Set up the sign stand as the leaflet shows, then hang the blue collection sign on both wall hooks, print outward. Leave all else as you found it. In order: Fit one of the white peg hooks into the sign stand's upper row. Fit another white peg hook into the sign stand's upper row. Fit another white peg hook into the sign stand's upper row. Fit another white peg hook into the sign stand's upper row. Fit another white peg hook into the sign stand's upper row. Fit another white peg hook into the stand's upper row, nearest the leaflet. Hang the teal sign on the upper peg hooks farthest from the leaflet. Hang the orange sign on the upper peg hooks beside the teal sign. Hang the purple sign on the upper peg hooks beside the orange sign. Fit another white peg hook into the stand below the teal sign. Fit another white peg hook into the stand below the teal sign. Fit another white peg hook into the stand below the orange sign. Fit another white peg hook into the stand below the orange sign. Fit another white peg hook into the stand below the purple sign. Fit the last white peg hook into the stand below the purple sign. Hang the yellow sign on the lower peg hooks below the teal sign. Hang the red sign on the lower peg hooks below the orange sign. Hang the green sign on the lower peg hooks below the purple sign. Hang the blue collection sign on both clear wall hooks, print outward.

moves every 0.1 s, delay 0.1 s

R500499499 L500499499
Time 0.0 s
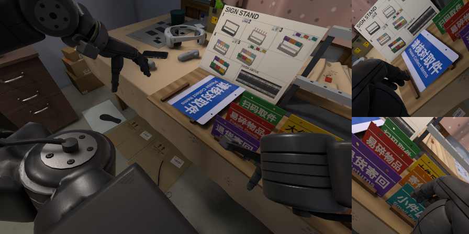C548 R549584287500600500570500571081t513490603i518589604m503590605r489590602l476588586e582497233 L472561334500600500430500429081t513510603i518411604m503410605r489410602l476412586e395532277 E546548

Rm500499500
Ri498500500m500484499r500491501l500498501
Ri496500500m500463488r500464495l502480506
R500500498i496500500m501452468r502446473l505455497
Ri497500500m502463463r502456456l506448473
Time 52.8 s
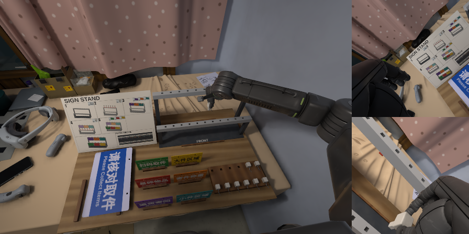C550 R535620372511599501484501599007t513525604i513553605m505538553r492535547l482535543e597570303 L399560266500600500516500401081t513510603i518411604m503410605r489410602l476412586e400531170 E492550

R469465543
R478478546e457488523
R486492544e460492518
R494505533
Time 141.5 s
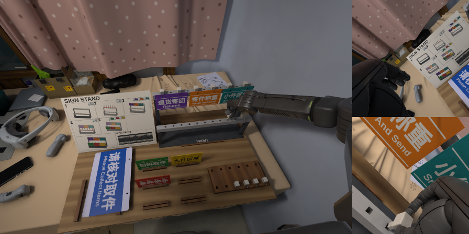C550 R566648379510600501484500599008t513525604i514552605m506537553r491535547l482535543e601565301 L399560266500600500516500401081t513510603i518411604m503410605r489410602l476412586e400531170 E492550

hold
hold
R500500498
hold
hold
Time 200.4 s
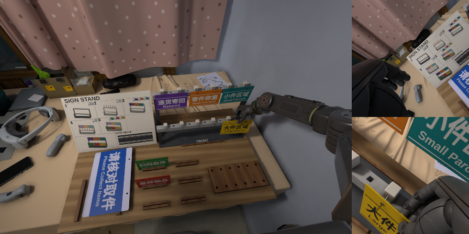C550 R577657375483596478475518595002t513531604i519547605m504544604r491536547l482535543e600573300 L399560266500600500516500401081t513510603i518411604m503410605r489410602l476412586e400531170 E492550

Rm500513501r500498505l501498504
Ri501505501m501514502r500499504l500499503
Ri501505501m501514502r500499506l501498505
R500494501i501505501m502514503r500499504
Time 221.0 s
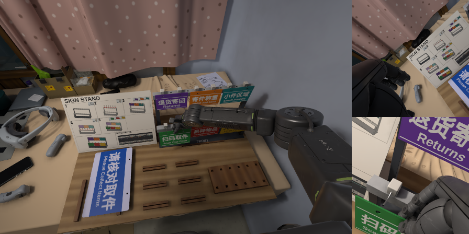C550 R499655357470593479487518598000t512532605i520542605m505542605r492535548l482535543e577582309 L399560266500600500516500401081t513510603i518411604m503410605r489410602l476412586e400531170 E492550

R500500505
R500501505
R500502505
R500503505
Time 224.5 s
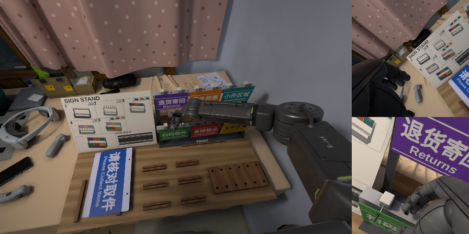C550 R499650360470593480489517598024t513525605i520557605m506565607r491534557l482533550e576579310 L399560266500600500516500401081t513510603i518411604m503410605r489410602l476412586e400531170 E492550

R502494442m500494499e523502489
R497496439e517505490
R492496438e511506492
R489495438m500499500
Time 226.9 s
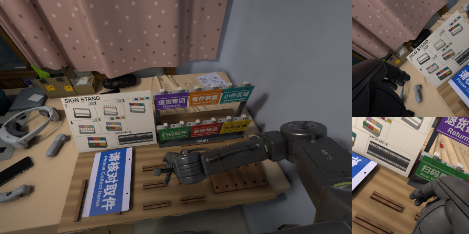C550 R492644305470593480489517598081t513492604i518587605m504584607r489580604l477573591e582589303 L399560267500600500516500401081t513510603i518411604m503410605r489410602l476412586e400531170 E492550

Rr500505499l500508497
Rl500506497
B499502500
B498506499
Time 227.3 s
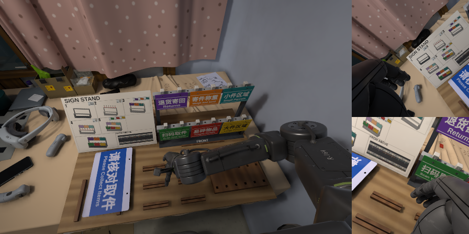C550 R492644305470593480489517598081t512490603i517589604m503589605r489589602l477586587e582589303 L399560267500600500516500401081t513510603i518411604m503410605r489410602l476412586e400531170 E492550

B496512498
B494519497
B491526496
B489532495
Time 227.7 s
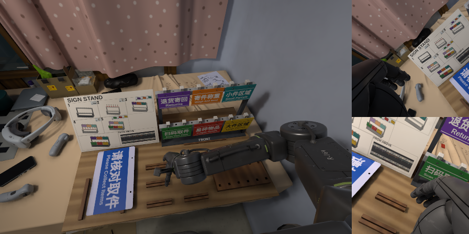C550 R492644305470593480489517598081t512490603i517589604m503589605r489590602l476588586e582589304 L399559266500600500516500401081t513510603i518411604m503410605r489410602l476412586e400531170 E492550

B488537494
B487542494
B485546493
B483550492
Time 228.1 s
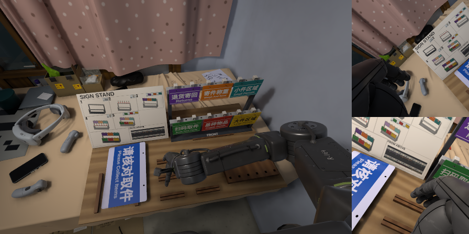C550 R492644305470593480489517598081t512490603i517589604m503589605r489590602l476588586e584589305 L399560266500600500516500401081t513510603i518411604m503410605r489410602l476412586e402531171 E492550

B482554491
R500499498 B481558491
B481561491
B480562490
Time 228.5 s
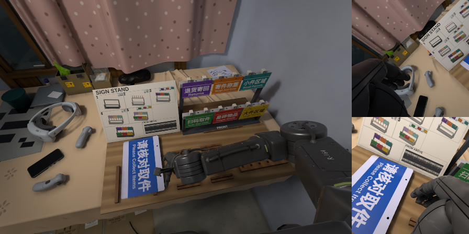C550 R491644305470593480489517598081t512490603i517589604m503589605r489590602l476588586e583589306 L399559267500600500516500401081t513510603i518411604m503410605r489410602l476412586e401531173 E492550

B480563490
B479564490
B479564490
B479562490
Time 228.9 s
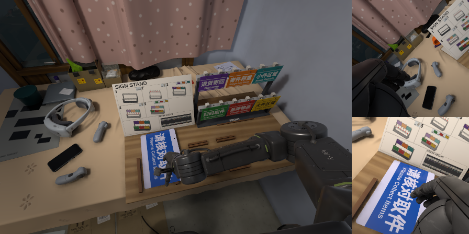C550 R493644305470593480489517598081t512490603i517589604m503589605r489590602l476588586e586588305 L399560267500600500516500401081t513510603i518411604m503410605r489410602l476412586e404531171 E492550

B479561491
B480559491
B482557491
B483553492
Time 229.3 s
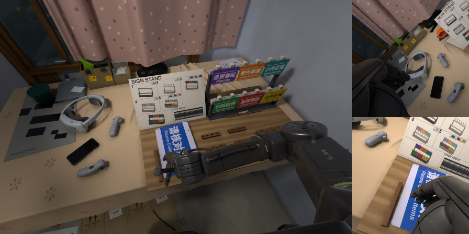C550 R492644305470593480489517598081t512490603i517589604m503589605r489590602l476588586e583589304 L399560267500600500516500401081t513510603i518411604m503410605r489410602l476412586e400531171 E492550

B483549493
B485545493
B487541493
B488535494
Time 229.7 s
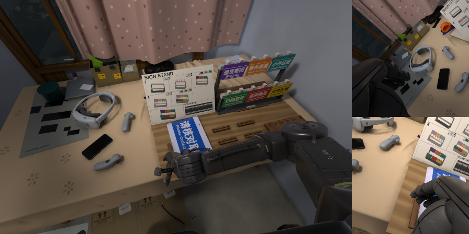C550 R493644305470593480489517598081t512490603i517589604m503589605r489590602l476588586e585589305 L400560267500600500516500401081t513510603i518411604m503410605r489410602l476412586e403531172 E492550

B490529496
B492523497
B494517497
B497511498
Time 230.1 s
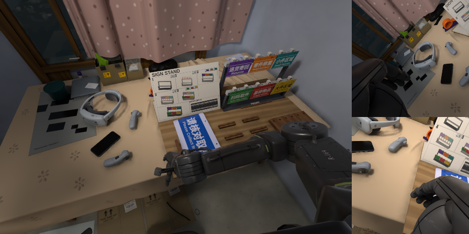C550 R493644305470593480489517598081t512490603i517589604m503589605r489590602l476588586e584588304 L400560267500600500516500401081t513510603i518411604m503410605r489410602l476412586e401531171 E492550

B499505499
hold
hold
hold
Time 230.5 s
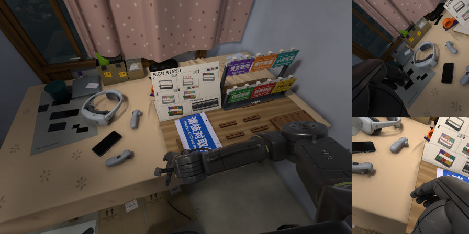C550 R493644305470593480489517598081t512490603i517589604m503589605r489590602l476588586e583588303 L400560267500600500516500401081t513510603i518411604m503410605r489410602l476412586e400531170 E492550

hold
hold
hold
R502500499501498499500
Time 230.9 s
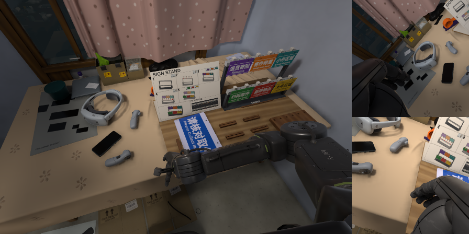C550 R492644305470593480489517598081t512490603i517589604m503589605r489590602l476588586e582589303 L399560267500600500516500401081t513510603i518411604m503410605r489410602l476412586e400531170 E492550

R505502500501495497500
R507504501503492495500e503501498
R509505501504488492500e504502497
R512507501505483489500e505503495
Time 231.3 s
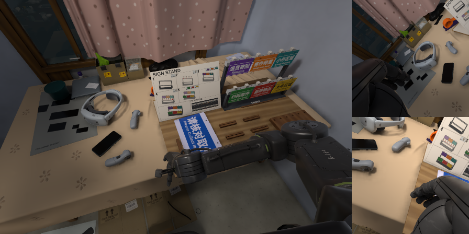C550 R494645305475595480483516597081t512490603i517589604m503589605r489590602l476588586e583588303 L399560267500600500516500401081t513510603i518411604m503410605r489410602l476412586e400531170 E492550

R515508502506479487500e507502495
R518510503507474485500e508502494
R520511504508471482500e508502495
R523512505508467480500e509502494
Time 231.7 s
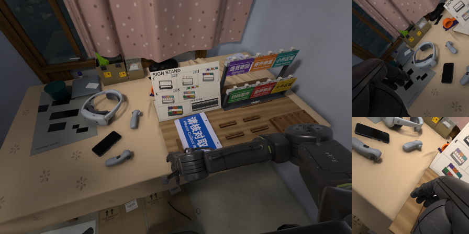C550 R499648307496599484460513591081t512490603i517589604m503589605r489590602l476588586e585589302 L399560267500600500516500401081t513510603i518411604m503410605r489410602l476412586e400531170 E492550

R526513506509464478500e510501494
R528513508509461477500e511501493
R531513510509458476500e512501492
R532512511508455475500e512501491
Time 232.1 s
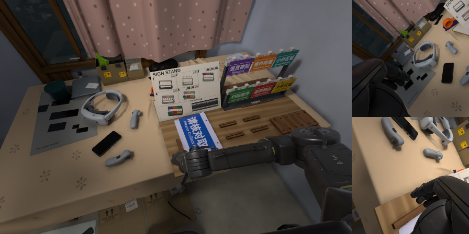C550 R509653310526596501428519567081t512490603i517589604m503589605r489590602l476588586e588590300 L399560267500600500516500401081t513510603i518411604m503410605r489410602l476412586e400531170 E492550

R532511512508453474500e512501491
R532511513507452473500e511501491
R532511514506451473500e512501490
R531509515506450474500e512500490
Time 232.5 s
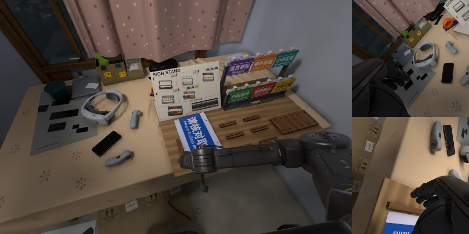C550 R520656315545585527412537528081t512490603i517589604m503589605r489590602l476588586e593590296 L399560267500600500516500401081t513510603i518411604m503410605r489410602l476412586e400531170 E492550

R530508515505450475500e512500490
R528508514504450475500e512500491
R526507513503451476500e511499491
R524507512503453477500e510499491
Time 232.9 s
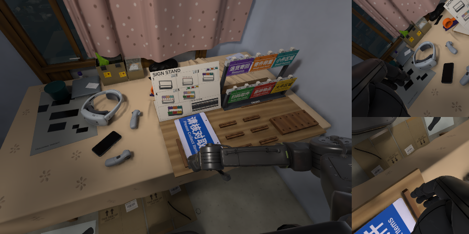C550 R531659323539566564430566474081t512490603i517589604m503589605r489590602l476588586e597590293 L399560267500600500516500401081t513510603i518411604m503410605r489410602l476412586e400531170 E492550

R522506511502455478500e510499491
R519506510501457480500e509499492
R517506508500459481500e508499492
R515506507500463483500e508499493
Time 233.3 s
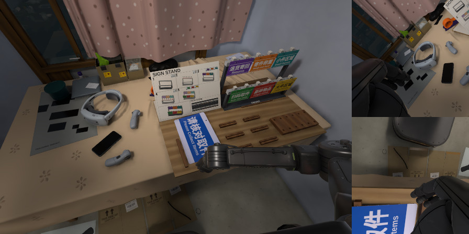C550 R537661327518558580466580450081t512490603i517589604m503589605r489590602l476588586e601589290 L399560267500600500516500401081t513510603i518411604m503410605r489410602l476412586e400531170 E492550

R513505505500467485500e507499494
R512505503499471488500e506499494
R510504502499475490500e505498495
R508503501499480492500e504499496
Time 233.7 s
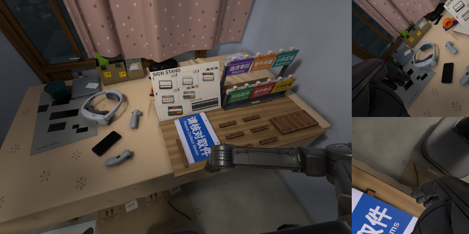C550 R541663330492557582508582443081t512490603i517589604m503589605r489590602l476588586e604589288 L399559267500600500516500401081t513510603i518411604m503410605r489410602l476412586e400531170 E492550

R506502501500485493500e503499497
R504502501500490495500e502500498
R502501500500494497500
hold
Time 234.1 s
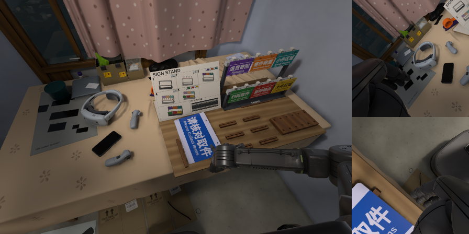C550 R542664330482558579524581446081t512490603i517589604m503589605r489590602l476588586e605589287 L399560267500600500516500401081t513510603i518411604m503410605r489410602l476412586e400531170 E492550

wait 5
R500499500
hold
hold
hold
R500503500498500500500
R500507501495501499500
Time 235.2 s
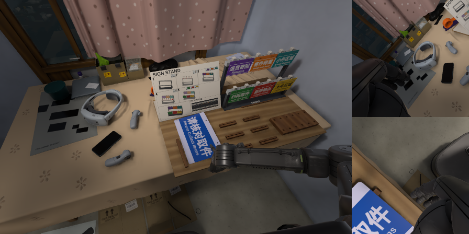C550 R542664330481559579525580446081t512490603i517589604m503589605r489590602l476588586e605589287 L399560267500600500516500401081t513510603i518411604m503410605r489410602l476412586e400531170 E492550

R501513502491501498500
R501519504488501496500
R500525505484501495500
R500530506483502495500
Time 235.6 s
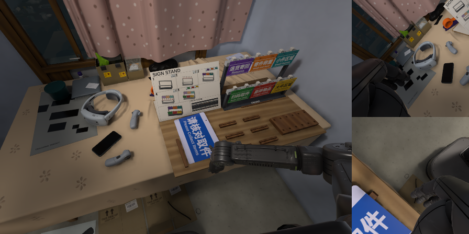C550 R542668331483564575526576440081t512490603i517589604m503589605r489590602l476588586e602590289 L399560267500600500516500401081t513510603i518411604m503410605r489410602l476412586e400531171 E492550

R500533507486502497500
R501536507492501498500
R502538506496500499500
R502538505
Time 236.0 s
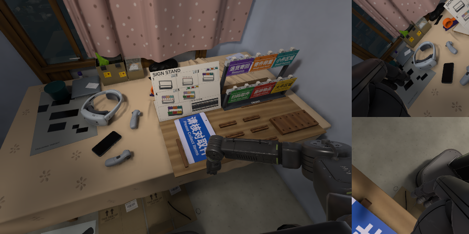C550 R543681333488578561529562427081t512490603i517589604m503589605r489590602l476588586e593594293 L399560267500600500516500401081t513510603i518411604m503410605r489410602l476412586e400531170 E492550

R502532504
R502524503
R502514501
R501506500
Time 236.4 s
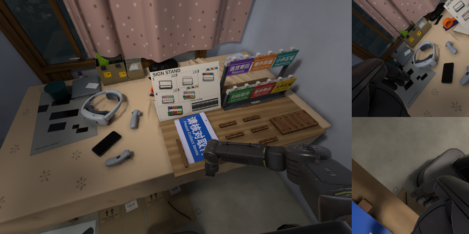C550 R543693335489579560530560426081t512490603i517589604m503589605r489590602l476588586e586600293 L399560267500600500516500401081t513510603i518411604m503410605r489410602l476412586e400531170 E492550

hold
hold
hold
R501503499501500500500
R502507499502500501500
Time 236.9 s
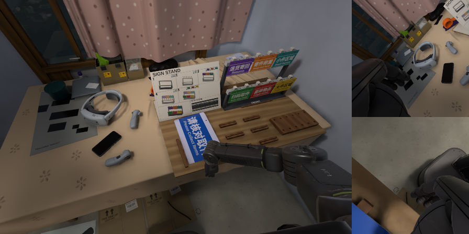C550 R543695336489579560530560426081t512490603i517589604m503589605r489590602l476588586e585600293 L399560267500600500516500401081t513510603i518411604m503410605r489410602l476412586e400531170 E492550

R502510499
R503511499502500501500
R502510498
R502508498
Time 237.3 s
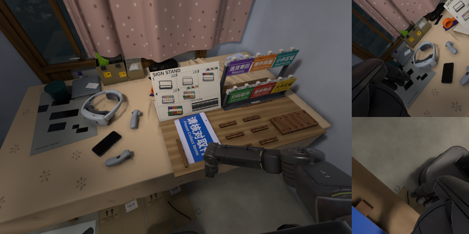C550 R544698336488578562529562427081t512490603i517589604m503589605r489590602l476588586e584602292 L399560267500600500516500401081t513510603i518411604m503410605r489410602l476412586e400531170 E492550

R502504495
R503501490
R505500483
R507500478
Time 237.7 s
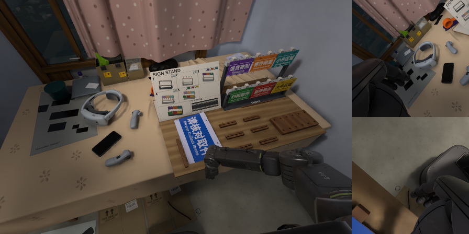C550 R544700334488577562529563428081t512489603i517589604m503589605r489590602l476588586e585603291 L399560267500600500516500401081t513510603i518411604m503410605r489410602l476412586e400531170 E492550

R508500475
R509500474
R508500474
R508500473
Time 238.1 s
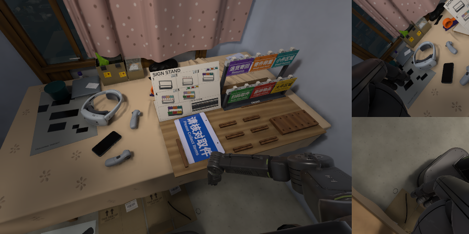C550 R547700326488577562529563428081t512489603i517589604m503589605r489590602l476588586e590602288 L399560267500600500516500401081t513510603i518411604m503410605r489410602l476412586e400531170 E492550

R508500473
R509500473
R508500474
R508500475
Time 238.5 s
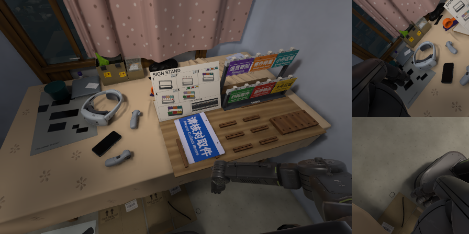C550 R550700317488577562529563428081t512489603i517589604m503589605r489590602l476588586e595602284 L399560267500600500516500401081t513510603i518411604m503410605r489410602l476412586e400531170 E492550

R507500479
R505499484
R503500490
R502500495
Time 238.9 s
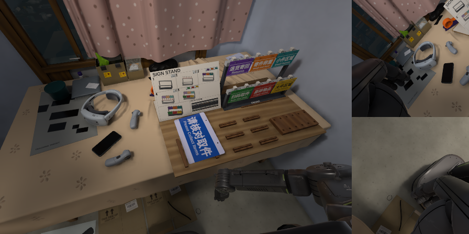C550 R552700310488577562529563428081t512489603i517589604m503589605r489590602l476588586e598601281 L399560267500600500516500401081t513510603i518411604m503410605r489410602l476412586e400531171 E492550

hold
hold
R500493499
R499487501
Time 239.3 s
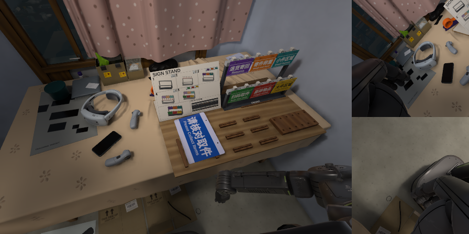C550 R552700308488577562529563428081t512489603i517589604m503589605r489590602l476588586e599601280 L399560267500600500516500401081t513510603i518411604m503410605r489410602l476412586e400531171 E492550

R497484510501500500500
R493485520502500501500
R491491530503500501500
R488497536504499502500
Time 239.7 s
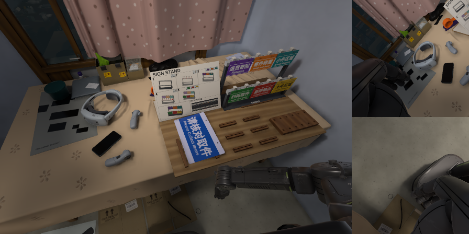C550 R551695313487577563529564428081t512489603i517589604m503589605r489590602l476588586e600599282 L399560267500600500516500401081t513510603i518411604m503410605r489410602l476412586e400531171 E492550

R487502538504499502500
R488503537504500501500
R490503531504500501500
R493501523
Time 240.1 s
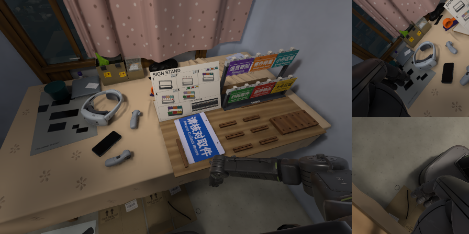C550 R546695326486573566528567432081t512489603i517589604m503589605r489590602l476588586e594600286 L399560267500600500516500401081t513510603i518411604m503410605r489410602l476412586e400531170 E492550

R496500513
hold
hold
hold
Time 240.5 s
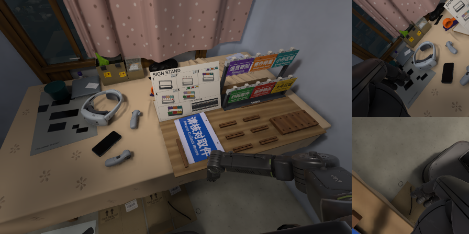C550 R545695331485572568528569433081t512489603i517589604m503589605r489590602l476588586e591601288 L399560267500600500516500401081t513510603i518411604m503410605r489410602l476412586e400531170 E492550

R500499504498500499500
R499497509495500498500
R497496513493501498500
R497496512493501498500
R498497508
